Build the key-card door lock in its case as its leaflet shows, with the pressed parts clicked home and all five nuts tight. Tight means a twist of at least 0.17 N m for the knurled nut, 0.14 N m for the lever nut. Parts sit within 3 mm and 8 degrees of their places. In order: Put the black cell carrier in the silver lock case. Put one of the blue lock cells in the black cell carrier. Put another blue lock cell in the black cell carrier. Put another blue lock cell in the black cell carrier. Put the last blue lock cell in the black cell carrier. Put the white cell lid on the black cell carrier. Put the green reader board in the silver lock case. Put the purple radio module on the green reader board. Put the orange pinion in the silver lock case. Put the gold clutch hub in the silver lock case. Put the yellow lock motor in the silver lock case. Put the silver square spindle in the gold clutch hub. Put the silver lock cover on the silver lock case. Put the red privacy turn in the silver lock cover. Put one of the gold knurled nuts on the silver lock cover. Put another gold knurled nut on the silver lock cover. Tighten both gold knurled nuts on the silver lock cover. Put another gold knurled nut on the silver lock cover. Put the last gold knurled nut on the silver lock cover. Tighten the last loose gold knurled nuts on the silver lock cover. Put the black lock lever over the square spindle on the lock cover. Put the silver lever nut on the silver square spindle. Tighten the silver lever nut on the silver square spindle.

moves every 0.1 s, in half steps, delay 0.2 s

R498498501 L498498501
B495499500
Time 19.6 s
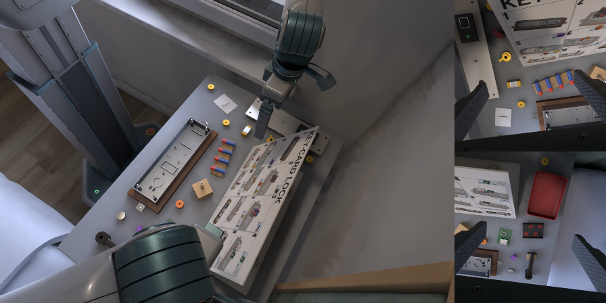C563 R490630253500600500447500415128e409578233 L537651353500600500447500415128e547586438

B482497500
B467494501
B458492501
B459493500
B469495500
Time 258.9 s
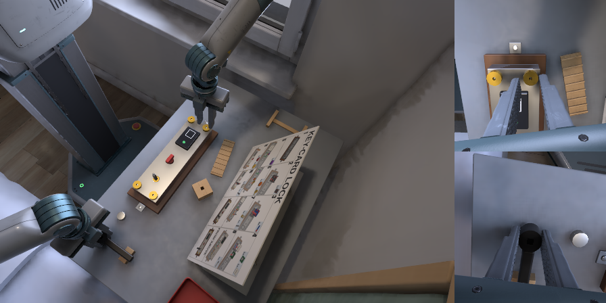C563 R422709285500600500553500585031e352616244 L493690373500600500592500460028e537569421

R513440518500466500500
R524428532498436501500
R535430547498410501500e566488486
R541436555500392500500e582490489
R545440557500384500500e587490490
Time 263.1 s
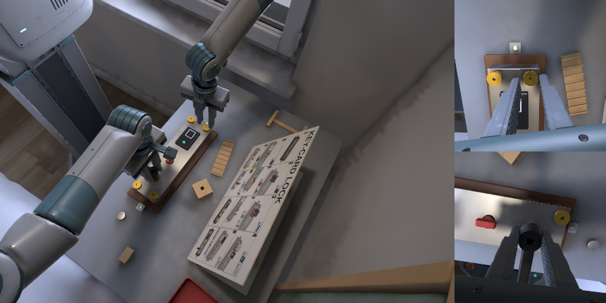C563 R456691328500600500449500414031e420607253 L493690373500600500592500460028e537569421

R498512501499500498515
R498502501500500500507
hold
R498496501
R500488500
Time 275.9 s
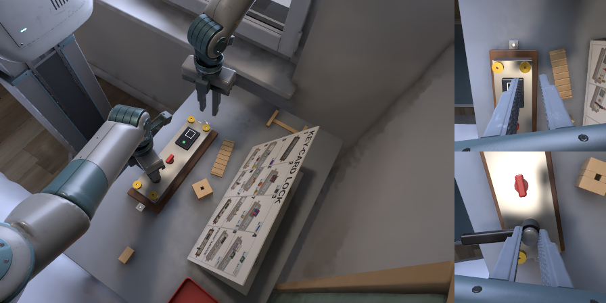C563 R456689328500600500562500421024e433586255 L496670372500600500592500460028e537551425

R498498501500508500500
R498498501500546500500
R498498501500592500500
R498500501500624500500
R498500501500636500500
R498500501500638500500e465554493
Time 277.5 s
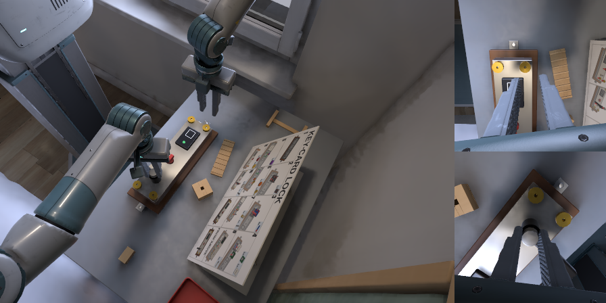C563 R456689328500600499401500511024e416614254 L496670372500600500592500460028e537551425

R497498502501640502500e472552519
R498498504500640500500
R498500504500640500500
R498498504500640500500
R498498504501640502500
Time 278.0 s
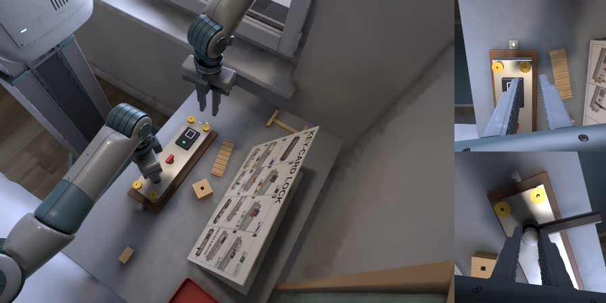C563 R456689328500600500462500592024e409626258 L496670372500600500592500460028e537551425

R498498504500640500500
R498500504500640500500
R498500504500640500500
R499498503502640499500
R499498503500640500500
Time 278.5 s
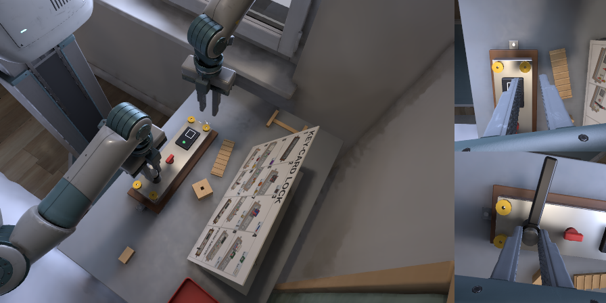C563 R456689328500600500562500578024e402639266 L496670372500600500592500460028e537551425

R499498503500632500500
R499498503500592500500e484536540
R499498503500548500500
hold
hold
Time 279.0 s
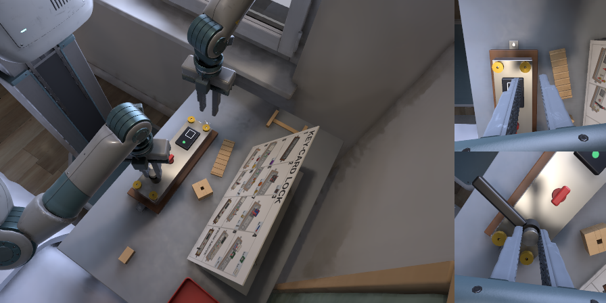C563 R456689328500600500600500492024e395652277 L496670372500600500592500460028e537551425

hold
R499498503500452500514
R499500503502404499506
R497500499502372499500
R497500499502364499500
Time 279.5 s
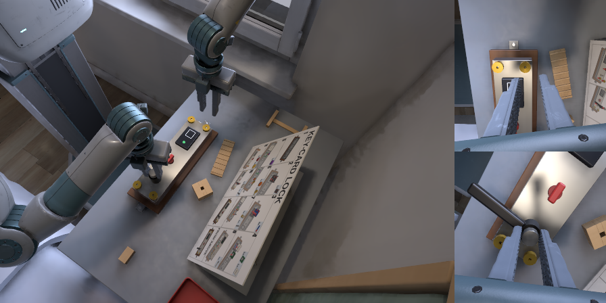C563 R456689328499600500600501492038e396651277 L496670372500600500592500460028e537551425

R497498499500362500500
R498496501500360500500
R498496501500360500500
R498498501503360501500
R498498501503360501500
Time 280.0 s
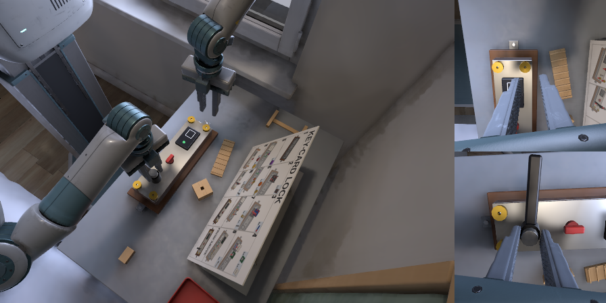C563 R456690328500600499560501580030e402639265 L496670372500600500592500460028e537551425

R497498499503360501500
R497498499500360500500e533436469
R498498501500360500500
R498498501500362500500
R498498501501362502500
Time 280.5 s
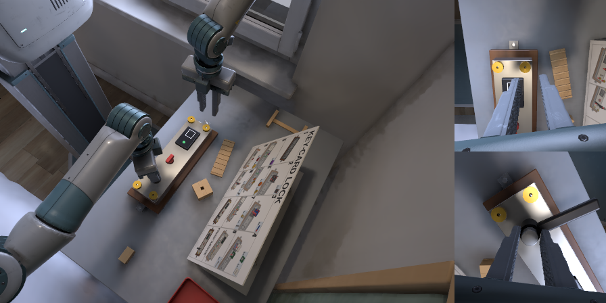C563 R456690328500600500459500591030e409626258 L496670372500600500592500460028e537551425

R498498501501360502500
R498498501501360502500
R498498501502360499500
R498498501502360499500e534438491
R498498501500360500500
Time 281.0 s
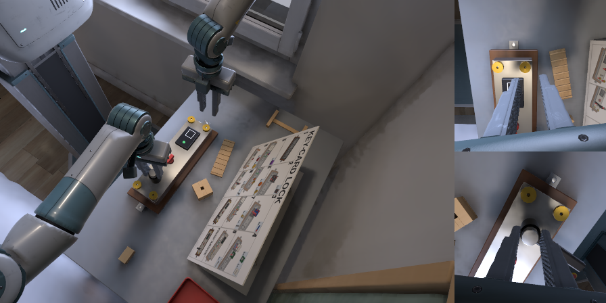C563 R456690328500600500400500508030e417613254 L496670372500600500592500460028e537551425

R498498501500360500500
R498498501501360502500
R497498499501360502500
R497498499500360500500
R498498501500360500500
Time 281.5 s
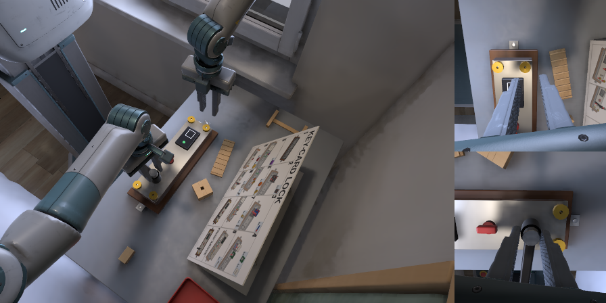C563 R456690328500600500444500417030e424601253 L496670372500600500592500460028e537551425

R498496501500360500500e540440513
R498496501500368500500
R497498499500408500500
R497498499500454500485
hold
